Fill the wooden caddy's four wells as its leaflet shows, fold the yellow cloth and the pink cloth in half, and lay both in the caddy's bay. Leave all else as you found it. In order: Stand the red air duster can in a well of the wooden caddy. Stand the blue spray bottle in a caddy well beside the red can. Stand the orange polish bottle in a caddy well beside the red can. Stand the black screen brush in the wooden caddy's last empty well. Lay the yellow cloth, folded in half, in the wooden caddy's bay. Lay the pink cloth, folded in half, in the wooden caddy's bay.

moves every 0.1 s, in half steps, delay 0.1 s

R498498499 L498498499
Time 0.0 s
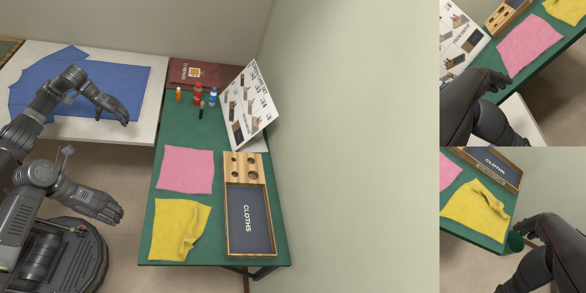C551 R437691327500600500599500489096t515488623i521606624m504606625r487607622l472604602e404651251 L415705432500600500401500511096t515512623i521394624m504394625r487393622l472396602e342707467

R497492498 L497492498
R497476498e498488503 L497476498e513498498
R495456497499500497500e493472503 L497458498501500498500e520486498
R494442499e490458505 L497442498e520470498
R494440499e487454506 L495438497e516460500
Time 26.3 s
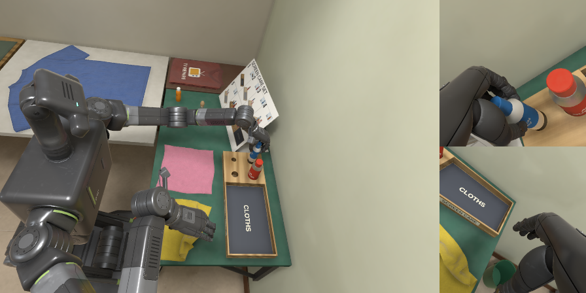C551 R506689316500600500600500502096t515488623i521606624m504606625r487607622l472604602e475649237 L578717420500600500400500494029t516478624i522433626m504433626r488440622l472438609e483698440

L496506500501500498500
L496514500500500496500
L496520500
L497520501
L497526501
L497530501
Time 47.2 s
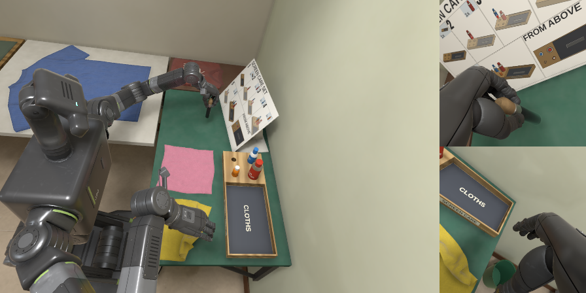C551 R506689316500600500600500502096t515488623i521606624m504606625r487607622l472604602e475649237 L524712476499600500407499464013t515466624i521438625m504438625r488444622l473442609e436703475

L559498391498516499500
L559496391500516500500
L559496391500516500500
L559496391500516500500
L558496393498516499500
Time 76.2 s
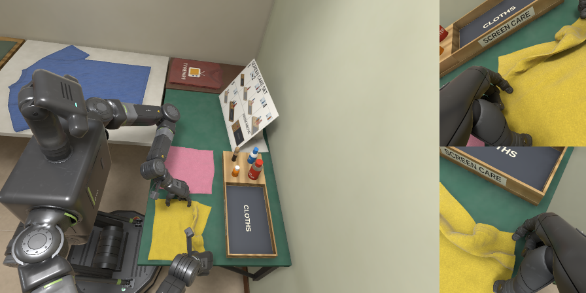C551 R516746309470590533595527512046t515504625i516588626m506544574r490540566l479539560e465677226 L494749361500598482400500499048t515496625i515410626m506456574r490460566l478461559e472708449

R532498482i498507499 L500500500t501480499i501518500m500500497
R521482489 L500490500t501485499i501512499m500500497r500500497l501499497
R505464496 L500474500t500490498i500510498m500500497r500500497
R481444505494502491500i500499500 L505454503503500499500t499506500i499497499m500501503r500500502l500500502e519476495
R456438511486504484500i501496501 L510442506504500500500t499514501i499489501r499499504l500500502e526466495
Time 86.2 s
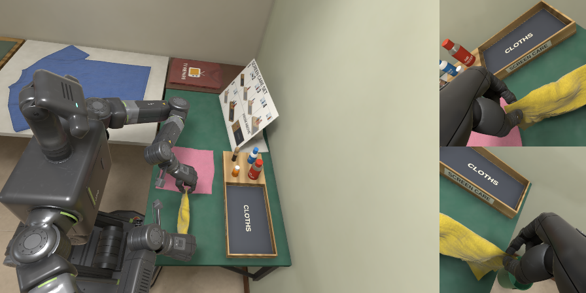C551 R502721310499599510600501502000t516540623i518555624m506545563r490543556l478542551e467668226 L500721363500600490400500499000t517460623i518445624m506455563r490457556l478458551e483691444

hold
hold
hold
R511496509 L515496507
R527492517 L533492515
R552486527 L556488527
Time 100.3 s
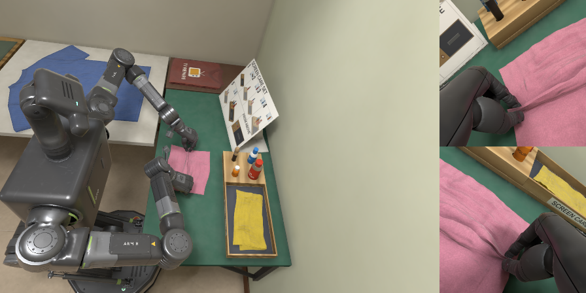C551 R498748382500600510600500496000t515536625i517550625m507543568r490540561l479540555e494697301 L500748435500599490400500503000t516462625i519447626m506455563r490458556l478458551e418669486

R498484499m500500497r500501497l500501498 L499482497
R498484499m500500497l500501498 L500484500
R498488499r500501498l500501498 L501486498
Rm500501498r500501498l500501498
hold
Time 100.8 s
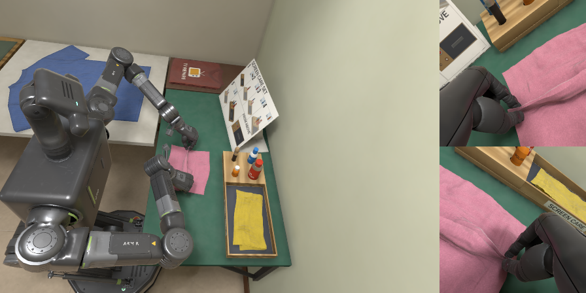C551 R498745382500600510600500496000t515536625i517550625m507544564r490541557l478541552e495696302 L500745435500599490400500503000t516462625i519447626m506455563r490457556l478458551e417668486

Rm500501499r500501499l500501499
Rr499502499
R499496497 L498496499
R499484497 L498484499
R501468498 L499470497
R501454498 L499454497
R498446499 L499446497
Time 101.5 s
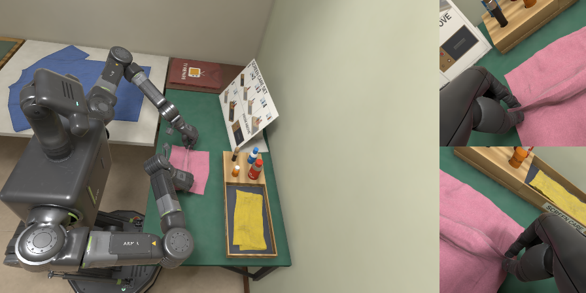C551 R498741382500600510600500496000t515536625i517550625m507545563r490543556l478542551e495693302 L500741435500599490400500503000t516462625i519447626m506455563r490457556l478458551e415667486

R498442499 L499442497
R501442498e512448507 L499442497
R501442498e515432507 L499442497
R501442498e513426506 L499442497
R498450499e509432508 L499450497
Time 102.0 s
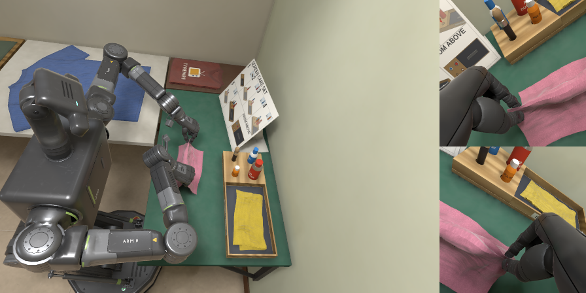C551 R498728382500600510600500496000t515536625i517550625m507545563r490543556l478542551e498680303 L500728435500599490400500503000t516462625i519447626m506455563r490457556l478458551e412664486

R499460497e507438504 L499458497
R499476497e503460502 L499476497
Re502482501
hold
L501498498
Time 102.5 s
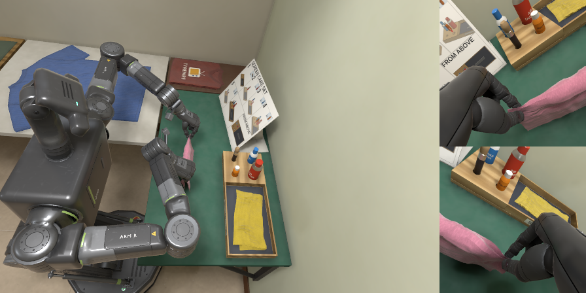C551 R498721382500600510600500496000t515536625i517550625m507545563r490543556l478542551e499672303 L500721435500599490400500503000t516462625i519447626m506455563r490457556l478458551e411663486

hold
hold
hold
hold
hold
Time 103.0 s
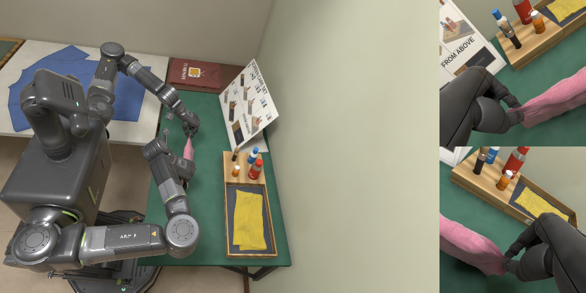C551 R498721382500600510600500496000t515536625i517550625m507545563r490543556l478542551e499672303 L500721435500599490400500503000t516462625i519447626m506455563r490457556l478458551e411663486

hold
hold
hold
hold
hold
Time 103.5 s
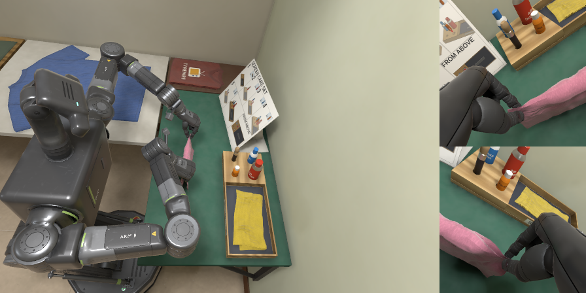C551 R498721382500600510600500496000t515536625i517550625m507545563r490543556l478542551e499672303 L500721435500599490400500503000t516462625i519447626m506455563r490457556l478458551e411663486

R507496481 L505496480
R515496460 L513496459
R526494434502498501500 L523494435
R533494419 L529492417502498501500
R537492408500498500500 L534490406
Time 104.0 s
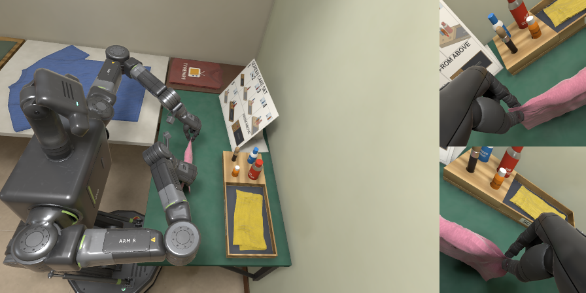C551 R501720373500599510600500497000t515536625i517550625m507545563r490543556l478542551e500671291 L503720427500599490400500503000t516462625i519447626m506455563r490457556l478458551e423670485

R537492405500498500500 L535492404
R537492405 L533492408501498498500e611548467
R537492405500498500500 L531492407501496498500e613542457
R536492407 L531490407e612536447
R536492407500498500500 L532492405500498500500
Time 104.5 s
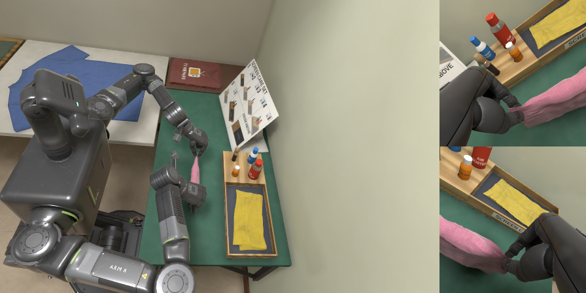C551 R511719351500599510600500499000t515536625i517550625m507545563r490543556l478542551e495669264 L511719404500600490400500501000t516462625i519447626m506455563r490457556l478458551e451683476

R536492407500498500500 L532492405500498500500
R538490406500498500500 L532492405
R541494410500498500500 L538492411500498500500
R547496419500498500500 L545494419
R560500436 L557498437501498498500
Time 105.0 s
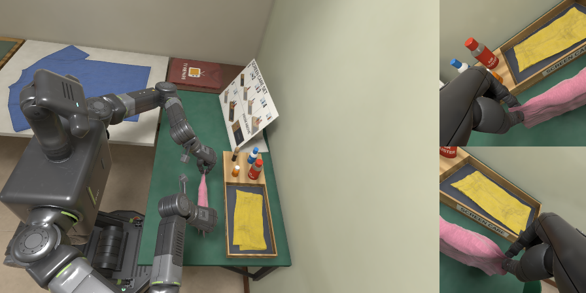C551 R521717328499599511600501501000t515536625i517550625m507545563r490543556l478542551e483668243 L520717381499600490400499499000t516462625i519447626m506455563r490457556l478458551e474689458

R572504455 L568504455e546496448
R576508476 L576508476e530496462
R578510491498500499500 L580510492e522498471
R577510500 L577512500
R578510503 L575512504
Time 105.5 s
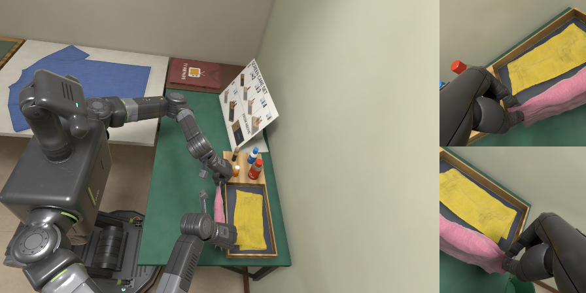C551 R539720320499599510600501501000t515536625i517550625m507545563r490543556l478542551e483669242 L538719373500600491400500499000t516462625i519447626m506455563r490457556l478458551e482689448

R576510502501500498500 L575508504
R575512504 L576510502
R573516503 L574516501500500500500
R572520502500500500500 L572522502499500502500
R566526500501500503500 L566528503498500503500
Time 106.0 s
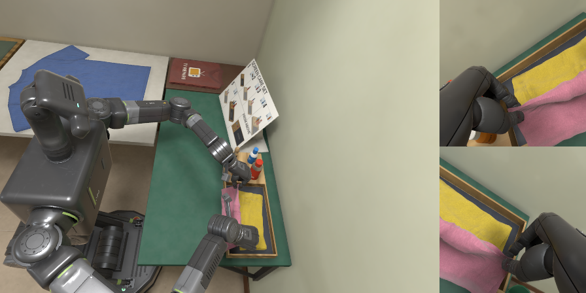C551 R558723320499599510600501501000t515536625i517550625m507545563r490543556l478542551e488672250 L557723373499600491400499499000t516462625i519447626m506455563r490457556l478458551e487689440

R562532503500500504500 L562532503500500504500
R555538503499500506500 L555538503500500504500e518500459
R550542502500498507500 L550542502500500507500
R547544500500498507500 L547544503500500507500
R544544501500500507500 L542544500500500507500
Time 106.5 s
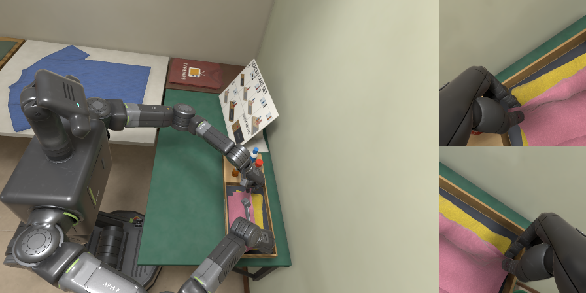C551 R572733320493599510600507502000t515536625i517550625m507545563r490543556l478542551e494676262 L571733374493599490400493499000t516462625i519447626m506455563r490457556l478458551e491690429

R537538501500500507500 L537538501499500506500
R529530502499500506500 L528530501499500506500
R516516500 L516516500
R503504502500500500500
hold
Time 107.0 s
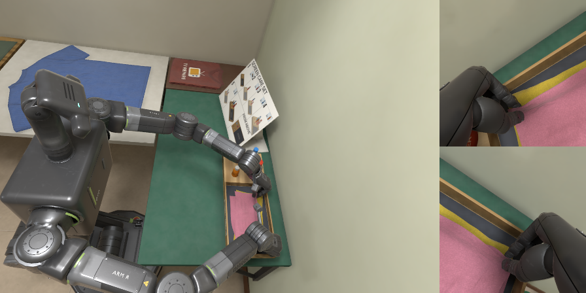C551 R580741321487599510599512503000t515536625i517550625m507545563r490543556l478542551e496679270 L579741374488599490401488500000t516462625i519447626m506455563r490457556l478458551e493690421

hold
R498498499 L497498501
hold
hold
L498498503
hold
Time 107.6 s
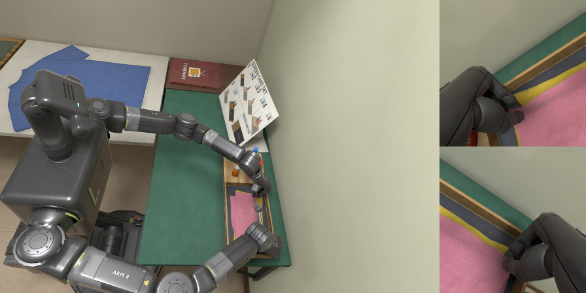C551 R580741321488599510599512503000t515536625i517550625m507545563r490543556l478542551e496680270 L579741374488599490401488499000t516462625i519447626m506455563r490457556l478458551e493690421

L496498502
hold
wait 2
R497496501t502519493i503483493m500500501r500500501l500500501 L497496501t501481493i501517493m500500501l500500501
Rt501504497i501500499m500499505r500500503l501498502 Lt499497497i498501498m500501505r500501502
Rt500487499i498519500m500501507r500498507l501499504 Lt499515499i497483499m500499507r500502505l501502505
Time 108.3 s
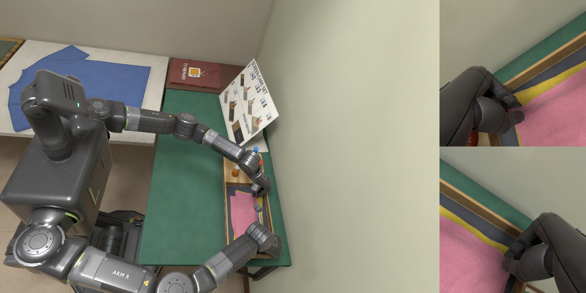C551 R580741321488599510599512503000t515536625i517550625m507544564r490543557l478542552e496679270 L579741374488599490401488499000t517462625i520447626m506455564r490458557l478458551e493690422

R498496499t500481499i498526500m500499509r500498508l501498504 Lt498521499i496478500m500501509r500502509l501502508
Rt500480500i498526500m500499507l500499503 Lt499522500i497476499m500501507
R498494499t500489500i499513500r500499503 L498494499t499511500i498488500l500501504
R499480502499500497500t500497500i500503500r500500502l500500502 L500480500501500498500r500500502
R499464502500500496500 L500462500500500496500m500500501
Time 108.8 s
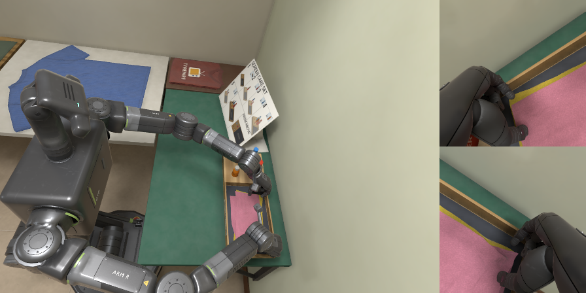C551 R580740321488599510599512503028t515516624i515577625m507543574r490540565l478540556e496679270 L579740374489599490401488499029t515484624i515422625m506457574r490460566l479461559e493690422

R495442501500500493500i500499500r500500501 L495442501501500491500i500501500
R482432498501502491500l501500502 L483432501499500490500
R452430499501502491500 L452432501500500493500e487486553
R420440496500500493500 L422442501500500496500e480490567
R398448494 L398450501500500496500e474492573
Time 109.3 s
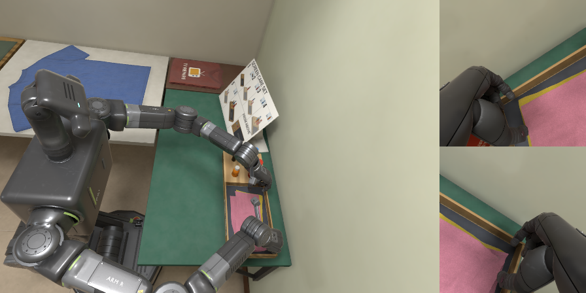C551 R572725320495599510600505502028t515517624i515577625m507543574r490540566l479540559e493672259 L572725374495599490400495499029t515484624i515423625m506457574r490460566l478461559e491687432

R392454493499500497500 L393454503
R391456494 L391456502499500497500
R391458494501500498500 L391456502
R391456494501500498500 L390458501501500498500
R394458494 L393458503
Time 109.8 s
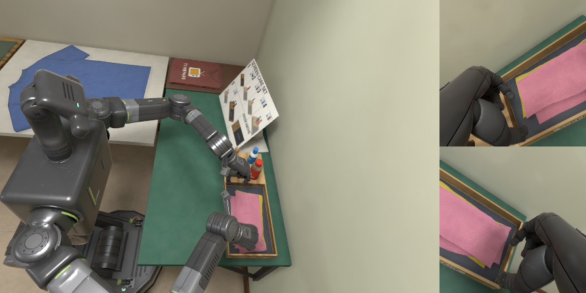C551 R547715319498599510600501502028t515517624i515577625m507543574r490540566l479540559e484667244 L546715375499600490400499499029t515484624i515423625m506457574r490460566l478461559e484686447

R398460494498500499500 L398460501500500500500e481488531
R410464494 L409464503500500500500e485484528
R432470496500500500500 L431472502500500500500
R452480499 L452480501
R474488500500500500500 L475488499
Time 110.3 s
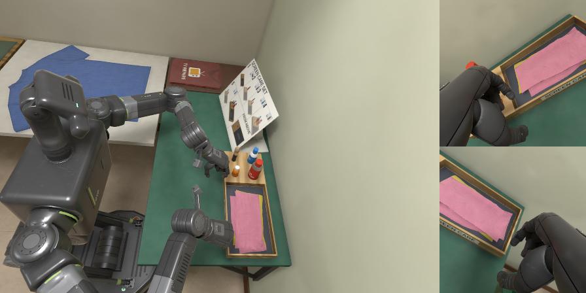C551 R527707318500599510600500501028t515517624i515577625m507543574r490540566l479540559e478663237 L527707375500600490400500499029t515484624i515423625m506457574r490460566l478461559e480683453

hold
R497498501 L496498500500500500500
L497498501
hold
hold
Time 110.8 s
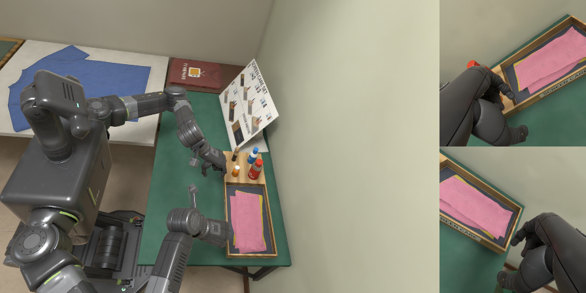C551 R526707318500599510600500501028t515517624i515577625m507543574r490540566l479540559e478663237 L525707375500600490400500499029t515484624i515423625m506457574r490460566l478461559e480683453

hold
R496498502
hold
hold
hold
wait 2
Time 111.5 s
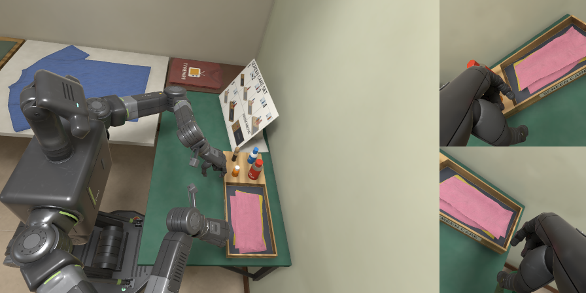C551 R526707318500599510600500501028t515517624i515577625m507543574r490540566l479540559e478663237 L525707375500600490400500499029t515484624i515423625m506457574r490460566l478461559e480683453

hold
hold
hold
hold
hold
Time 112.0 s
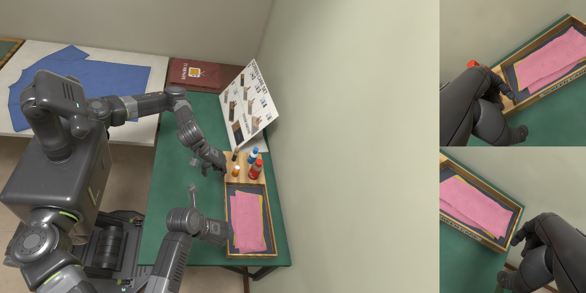C551 R526707318500599510600500501028t515517624i515577625m507543574r490540566l479540559e478663237 L525707375500600490400500499029t515484624i515423625m506457574r490460566l478461559e480683453

done
